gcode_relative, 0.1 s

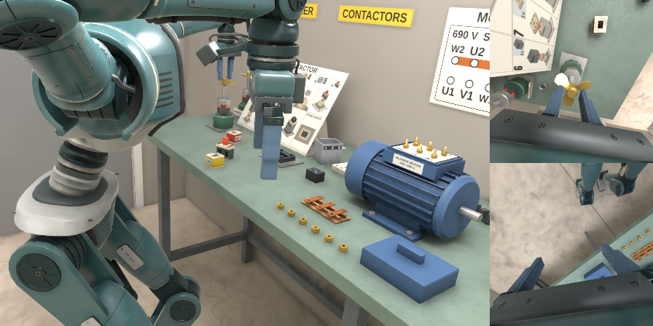R 301 -311 1066, 0 0 -100, 0 100 0, 110. L 260 718 1001, 0 -1 -100, -86 -51 0, 31. Base. Camera 232 -865 1264, 7 93 -36, 100 -6 5

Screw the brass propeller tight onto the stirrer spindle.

T2 G91 G1 X0.3 Y0.0 Z0.1 A0.0 B0.0 C12.5 S30.5
